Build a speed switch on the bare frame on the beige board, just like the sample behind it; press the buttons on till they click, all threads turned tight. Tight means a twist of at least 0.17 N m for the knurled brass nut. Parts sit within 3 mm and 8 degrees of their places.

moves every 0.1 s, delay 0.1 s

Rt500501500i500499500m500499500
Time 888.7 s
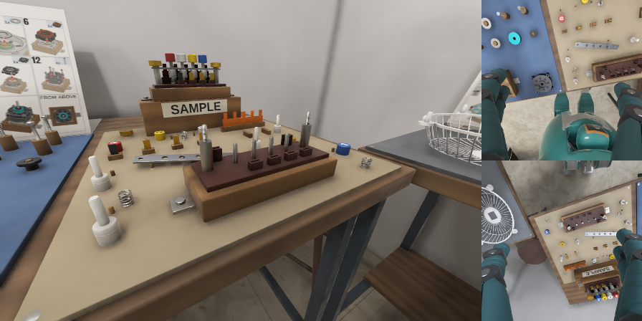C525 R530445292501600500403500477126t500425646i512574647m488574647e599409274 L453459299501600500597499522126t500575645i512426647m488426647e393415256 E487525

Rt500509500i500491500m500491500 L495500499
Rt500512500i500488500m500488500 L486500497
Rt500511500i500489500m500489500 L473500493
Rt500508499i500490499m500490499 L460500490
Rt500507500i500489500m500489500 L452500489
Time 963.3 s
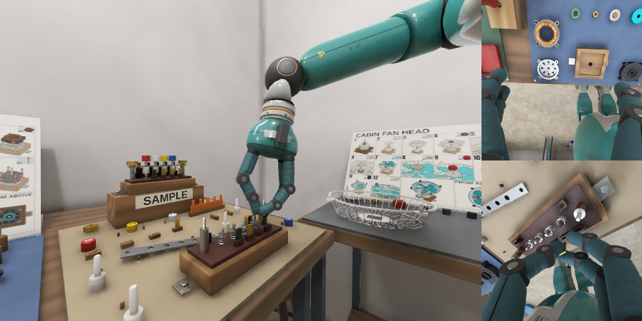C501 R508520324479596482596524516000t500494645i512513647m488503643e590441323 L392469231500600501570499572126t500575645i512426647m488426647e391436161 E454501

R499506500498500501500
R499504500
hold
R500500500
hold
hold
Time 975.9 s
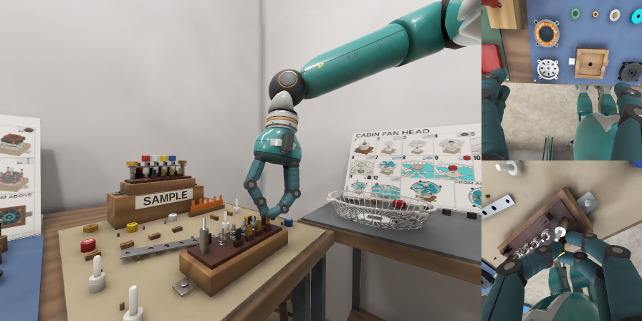C501 R512523328482597483597520516000t500493643i512513647m488502642e591441322 L392469231500600501570499572126t500575645i512426647m488426647e391436161 E454501

hold
R500502500
hold
R500501500502500498500
R499500500503500497500
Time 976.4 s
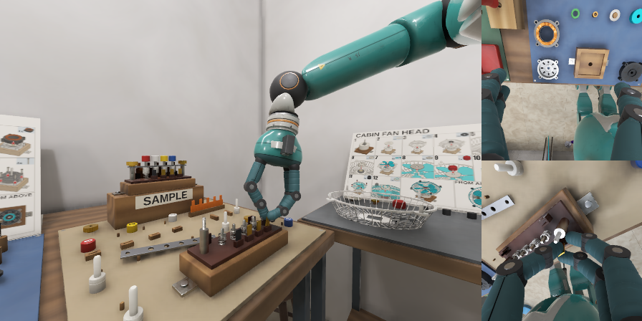C501 R512523328482597483596521516000t500493643i512513647m488502642e591441322 L392469231500600501570499572126t500575645i512426647m488426647e391436161 E454501

R499500500503501497500
R500500500503500498500
R500500500502500498500
R500501500
R500501500501500499500
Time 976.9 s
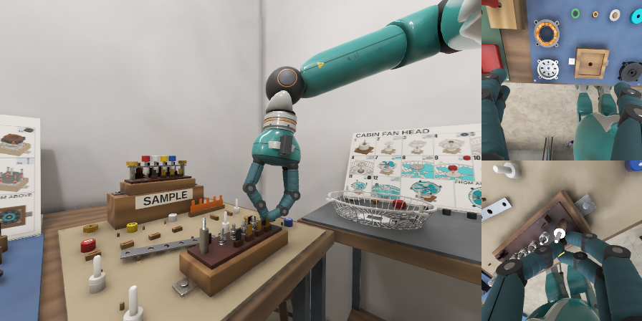C501 R512523328486598488597516517000t500493643i512513647m488502642e590443324 L392469231500600501570499572126t500575645i512426647m488426647e391436161 E454501

R500501499502500499500
R499501499503500497500
R499501499504500495500
R498501499505500494500
R498501499504500495500
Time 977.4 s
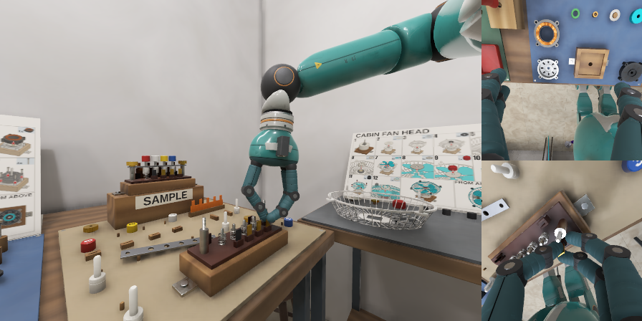C501 R512524328491599492598510518000t500493643i512513647m488502642e589446326 L392469231500600501570499572126t500575645i512426647m488426647e391436161 E454501

R499501499504500496500
R499501499503500497500
hold
hold
hold
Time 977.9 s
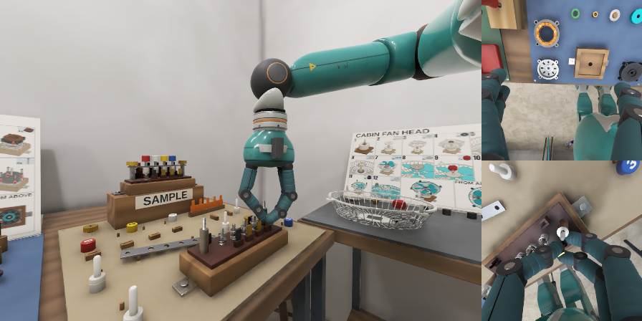C501 R512525327498600498598503518000t500493643i512513647m488502642e586451331 L392469231500600501570499572126t500575645i512426647m488426647e391436161 E454501

Rt500494500m500509504
Rm500510505
Rt500494499m500510504
Rt500496500m500509503
Rt500498502m500506501
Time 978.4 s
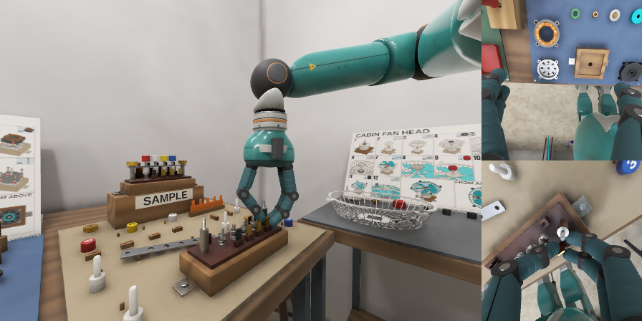C501 R512525327498600498598503518006t500488643i512513647m488511646e586451331 L392469231500600501570499572126t500575645i512426647m488426647e391436161 E454501

Rt500500503m500503500
Rt500503502
Rt500503502m500499499
Rt500503501
Rt500499500
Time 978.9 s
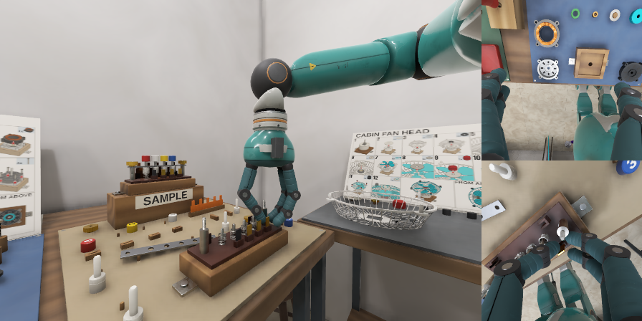C501 R512525327498600498598503518006t500490645i512513647m488514646e586451331 L392469231500600501570499572126t500575645i512426647m488426647e391436160 E454501

Rt500497500
Rt500496500m500501500
Rt500496500
R500498500t500494501i500502500
R500491500500501500500
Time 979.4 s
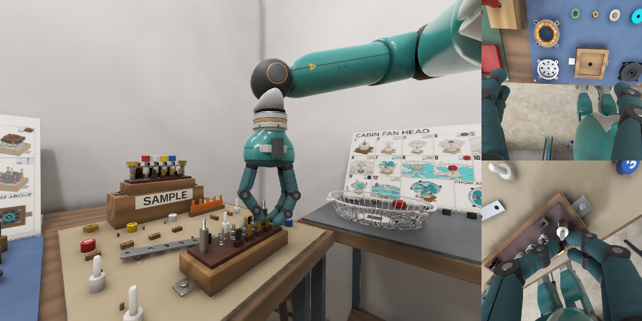C501 R512525327498600498598503518008t500488645i512513647m488514646e586451331 L392469231500600501570499572126t500575645i512426647m488426647e391436161 E454501

R497481498500503500500t500494501
R489472490500506500500
R480471480500510499500t500499500
R470482470500512499500t500501500
R463494463500513499500t500502500
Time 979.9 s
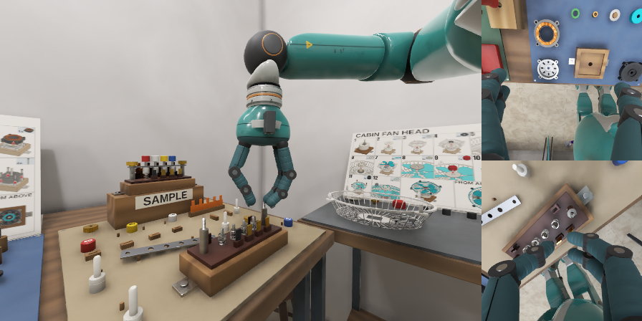C501 R506513321498600499600502507015t500482646i512515647m488515646e577460338 L392469231500600501570499572126t500575645i512426647m488426647e391436161 E454501

R460500460500513499500
R460502459500513499500
R460502459500513500500e425514509
R462505460500513500500e430500500
R465514464500513500500e439502495
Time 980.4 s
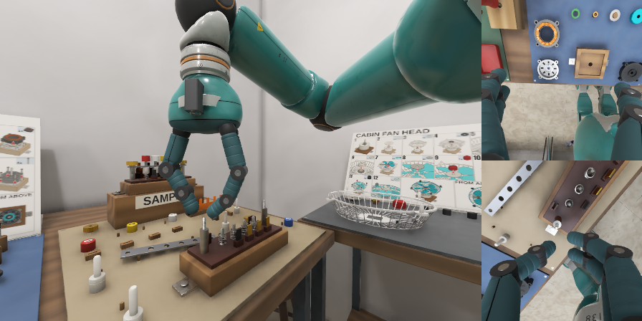C501 R486513302499600500599501486014t500484646i512515647m488515646e544472347 L392469231500600501570499572126t500575645i512426647m488426647e391436161 E454501

R472521471500512500500
R484524483499509500500
R494520493499506500500
R499512498
hold
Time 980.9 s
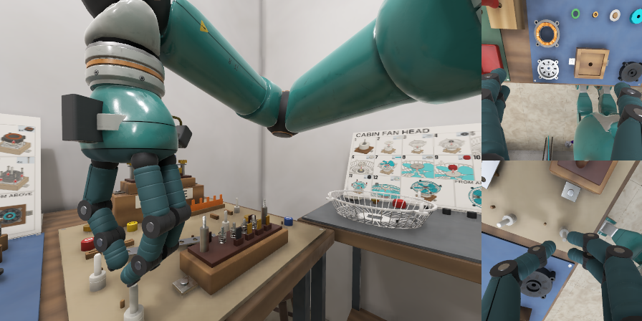C501 R474523289501600500595499467014t500484646i512515647m488515646e523477344 L392469231500600501570499572126t500575645i512426647m488426647e391436161 E454501

hold
R501506500t500499500i500501500m500501501
R501513500t500497500i500503500m500503501
R501519500m500503500
R501521500
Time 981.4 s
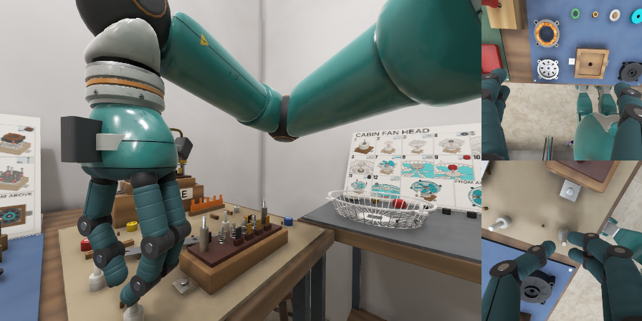C501 R475527289500600500595500467017t500483646i512516647m488516647e524481344 L392469231500600501570499572126t500575645i512426647m488426647e391436161 E454501

R500517500
R500512500
R500506500
hold
hold
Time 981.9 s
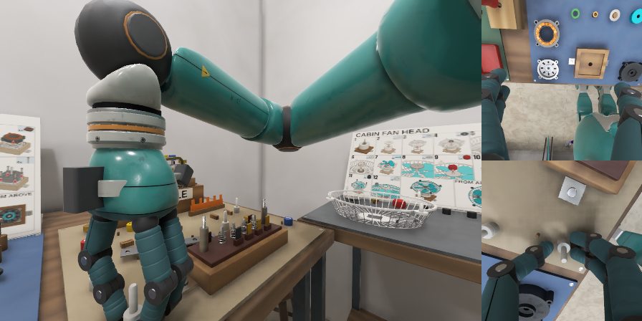C501 R475534289500600500595500468019t500481646i512517647m488518646e525484344 L392469231500600501570499572126t500575645i512426647m488426647e391436161 E454501

Rt500505500i500495500m500496500
Rt500506500m500495500
Rt500506500i500495500
Rt500505500i500495500m500495500
Rt500502499i500499499m500499500
Rt500505498i500497499m500497499
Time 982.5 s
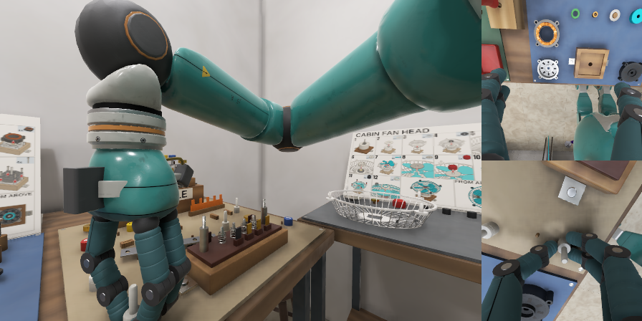C501 R475534289500600500595500468009t500487646i512513647m488513647e525484344 L392469231500600501570499572126t500575645i512426647m488426647e391436161 E454501

Rt500508497i500495498m500495498
Rt500509496i500493497m500494497
R500499500m500493497
R500493500i500493498
R500484501500501500500
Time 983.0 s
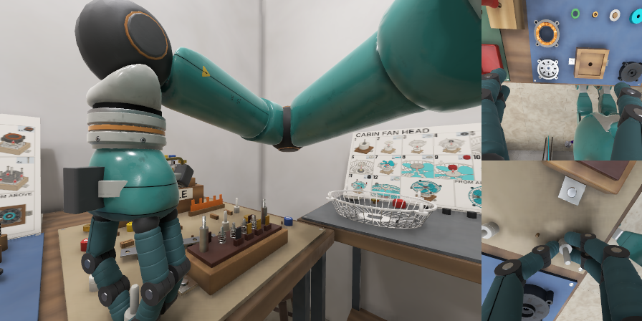C501 R475533289500600500595500468005t500490645i512511646m488512646e524483344 L392469231500600501570499572126t500575645i512426647m488426647e391436161 E454501

R502472503500504500500
R505463507500506500500
R513463519500507500500
R521469530500508500500
R527477537500508500500e555475504
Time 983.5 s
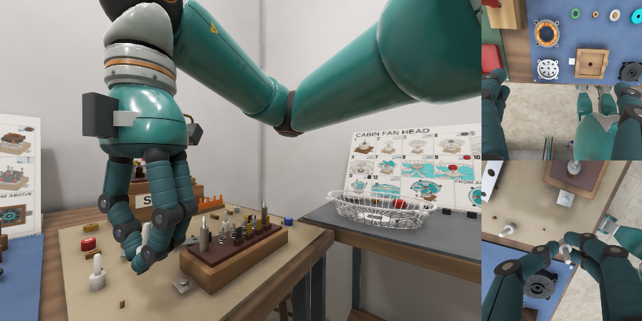C501 R477519293500600500592500460005t500489645i512511647m488512646e529475346 L392469231500600501570499572126t500575645i512426647m488426647e391436161 E454501

R528485539500508499500
R526496538500508499500
R522508534500507500500
R514515521501506500500
R506517508
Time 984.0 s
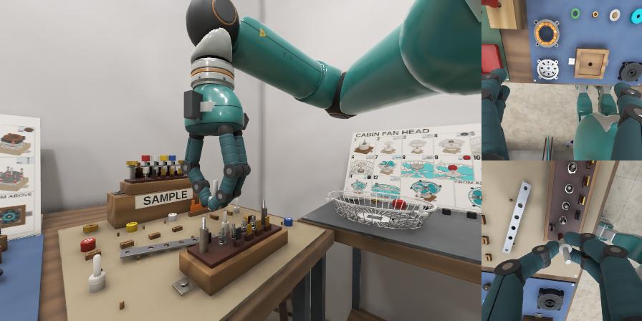C501 R492514314500600500584500446005t500489645i512511647m488512646e560466345 L392469231500600501570499572126t500575645i512426647m488426647e391436161 E454501

R501512501500502500500
R500504501500501500500
hold
R500500500
R499501500500500499500
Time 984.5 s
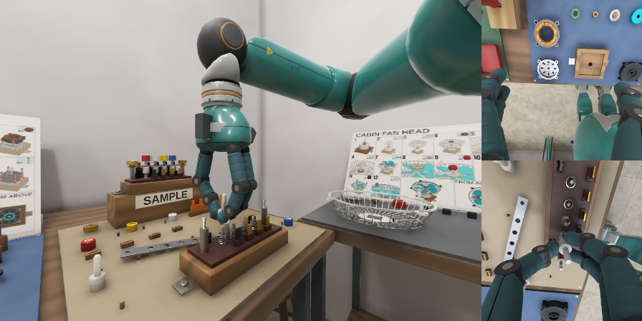C501 R493518315500600500583500444005t500489645i512511647m488512646e561467345 L392469231500600501570499572126t500575645i512426647m488426647e391436161 E454501

R498501500498500495500
R498501501496500492500
R499503501496500494500
R499505500
R500505500500500500500
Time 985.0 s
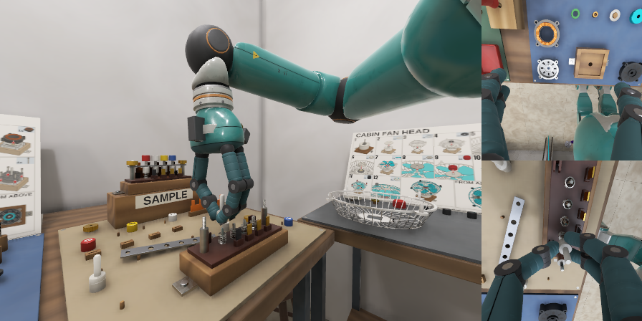C501 R492519315508600496582491444005t500489645i512511647m488512646e557469346 L392469231500600501570499572126t500575645i512426647m488426647e391436161 E454501

R500504500
R500503500
R500503500
R500503500
R500504500
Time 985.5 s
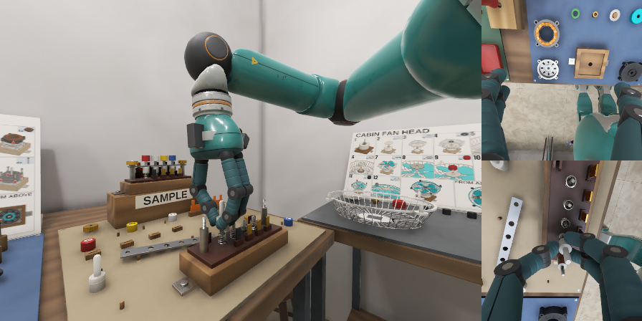C501 R492521315508600496582491444005t500489645i512511647m488512646e556470346 L392469231500600501570499572126t500575645i512426647m488426647e391436161 E454501

R500504500
R500504500
hold
hold
hold
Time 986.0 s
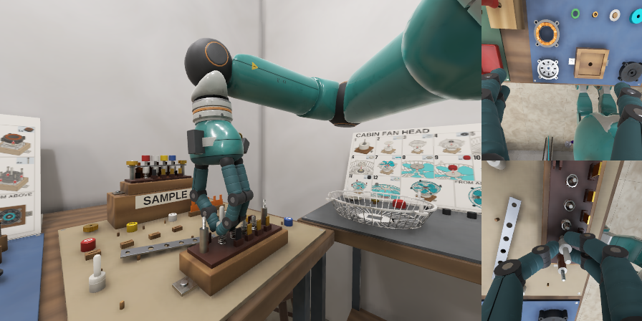C501 R492523315508600496583491444005t500489645i512511647m488512646e556471346 L392469231500600501570499572126t500575645i512426647m488426647e391436161 E454501

Rt500503499i500496499m500497499
Rt500499500i500499500m500499500
Rt500499500i500502500m500502500
Rt500498500i500503500m500503500
R500500500t500497500i500504500m500504500
hold
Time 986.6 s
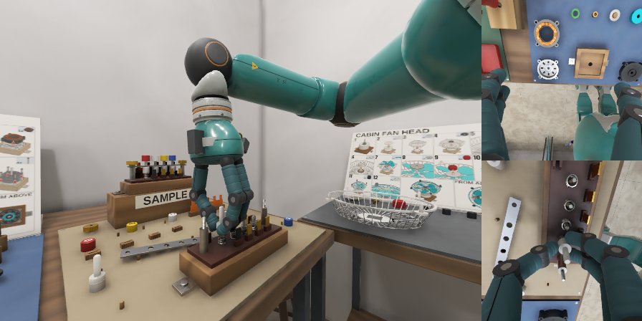C501 R492523315508600496583491444009t500487645i512513647m488514646e557471346 L392469231500600501570499572126t500575645i512426647m488426647e391436161 E454501

hold
Rt500498500m500499500
R500497500m500499500
R500491500
R499480500t500499500
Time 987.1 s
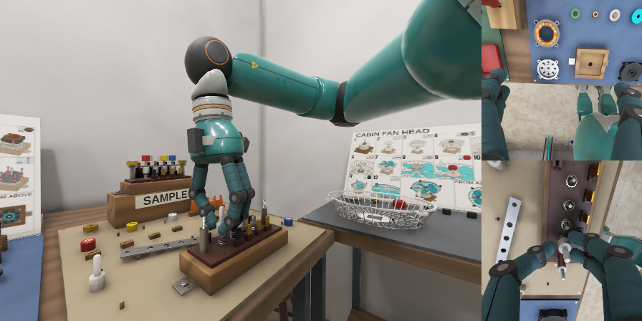C501 R492522315508600496583491444015t500484645i512515647m488516646e556471346 L392469231500600501570499572126t500575645i512426647m488426647e391436161 E454501

R498469499500500501500
R489468495501500502500
R473477490501500502500
R460490485501500501500e451497503
R455501484501500501500e450496500
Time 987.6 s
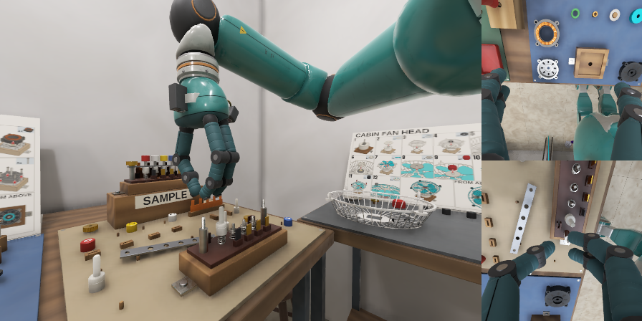C501 R482509312505600497583494444015t500483645i512515647m488516646e543466347 L392469231500600501570499572126t500575645i512426647m488426647e391436161 E454501

R454507483501500502500e453502498
R455510483501500503500
R460516485501500503500
R467524488501500503500
R478528492
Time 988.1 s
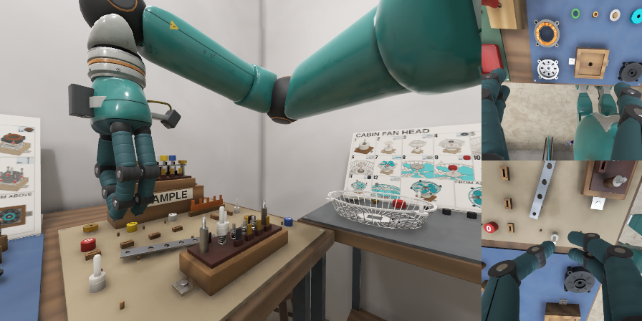C501 R459516304502600499583498444015t500483645i512515647m488516646e520471344 L392469231500600501570499572126t500575645i512426647m488426647e391436161 E454501

R489524496501500502500
R497515499
R500507500
hold
hold
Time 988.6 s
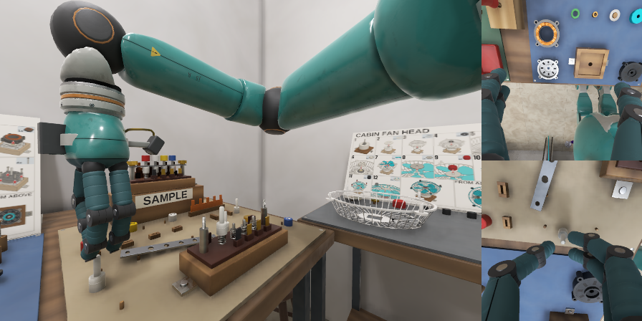C501 R457524303500600500583500444015t500483645i512515647m488516646e518475343 L392469231500600501570499572126t500575645i512426647m488426647e391436161 E454501

hold
R500506500t500498500i500502499m500502500
R499513500
R499519500i500502500
R500521500
R500517500
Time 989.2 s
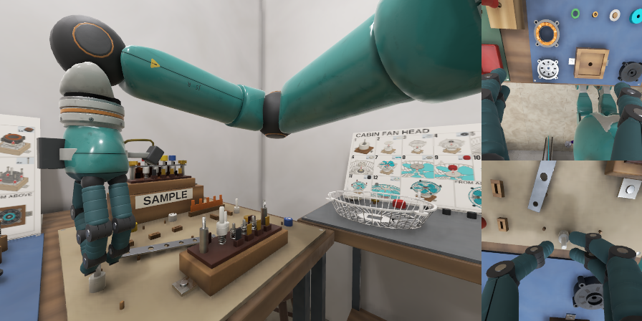C501 R456528303500600500583500444019t500481645i512517646m488517646e518478343 L392469231500600501570499572126t500575645i512426647m488426647e391436161 E454501

R500511500
R500506500
hold
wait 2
Rt500505500i500494500m500496500
hold
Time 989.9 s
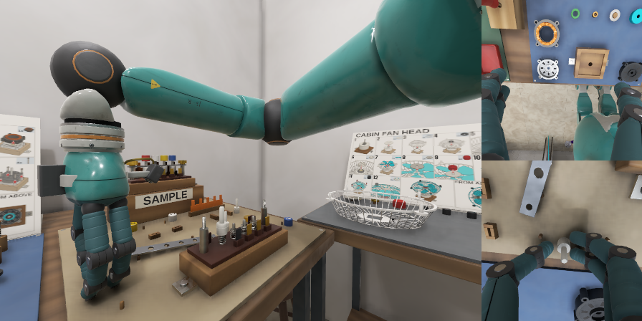C501 R456534303500600500583500444019t500481645i512518647m488517646e519481343 L392469231500600501570499572126t500575645i512426647m488426647e391436161 E454501

Rt500505500m500496500
Rt500505500i500495500m500496500
Rm500496500
Rt500502499i500497499m500499500
Rt500505497i500495497m500497498
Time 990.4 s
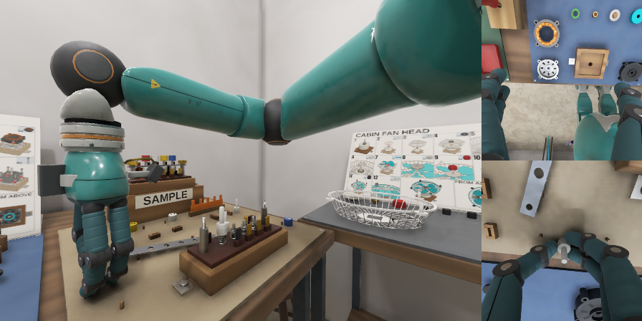C501 R456534303500600500583500444008t500487646i512512647m488513647e519481343 L392469231500600501570499572126t500575645i512426647m488426647e391436161 E454501

Rt500507496i500494496m500495497
R500496500i500495498
R501489500t500507497i500495498m500494498
R507480503500501500500
R517472507500503500500i500494498
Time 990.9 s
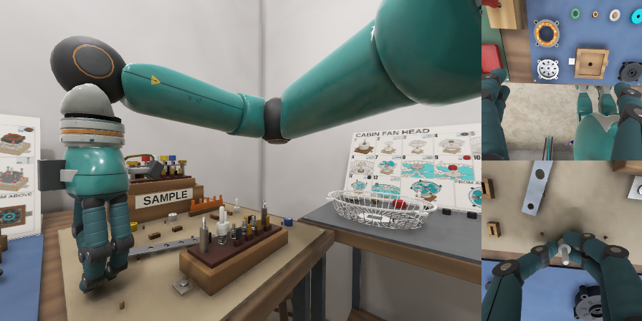C501 R456532303500600500583500444006t500488644i512510646m488512646e519480343 L392469231500600501570499572126t500575645i512426647m488426647e391436161 E454501

R528470512500504500500
R537472516500504500500
R542476517500504499500
R544477518500504499500e552476503
R544477518500504499500e554477499
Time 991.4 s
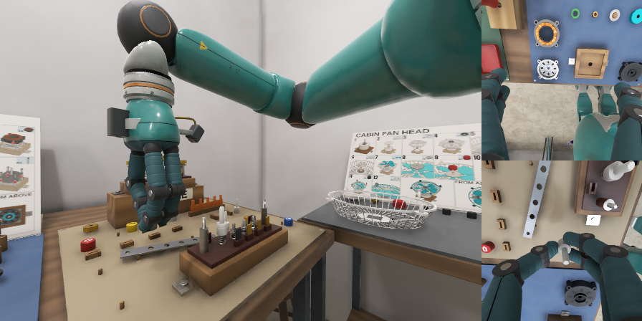C501 R474516310500600500578501438005t500488644i512510646m488512646e542467347 L392469231500600501570499572126t500575645i512426647m488426647e391436161 E454501

R544477518500504500500e556479494
R541490517500504499500e554481490
R534510514500504499500e547489489
R522522510500504499500
R510524505
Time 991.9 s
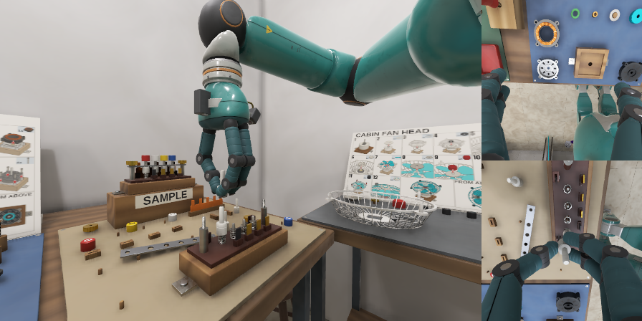C501 R494511318499600500574501433005t500488644i512510646m488512646e564460343 L392469231500600501570499572126t500575645i512426647m488426647e391436161 E454501

R502517501499501500500
R500508500
hold
hold
hold
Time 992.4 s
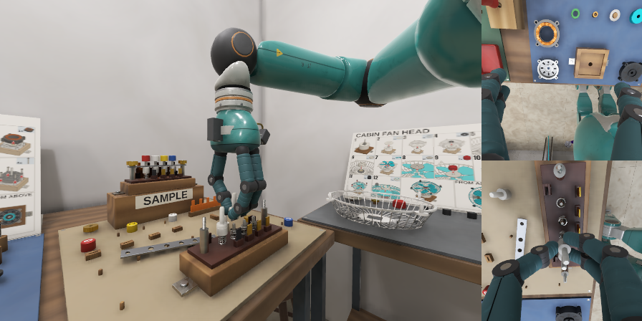C501 R497519319500600500572500431005t500488644i512510646m488512646e568461342 L392469231500600501570499572126t500575645i512426647m488426647e391436161 E454501

R499500501499497499500
R499501501497491497500
R499503501497490497500
R500504500498495498500
R500504500
